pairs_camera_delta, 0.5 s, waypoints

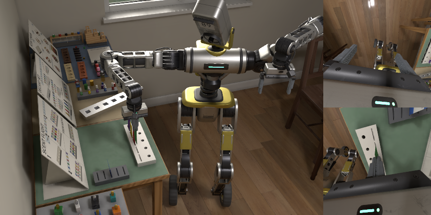R -123 96 1627, -1 80 59, -95 17 -26, 0. L 478 -72 1481, 0 80 60, -100 -2 2, 110. Base. Camera 2015, 0 -80 -60

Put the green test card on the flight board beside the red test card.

R: position x=+3 y=+33 z=+30 rotation rx=+0.2 ry=+0.2 rz=-0.2 | L: position x=+0 y=+0 z=+0
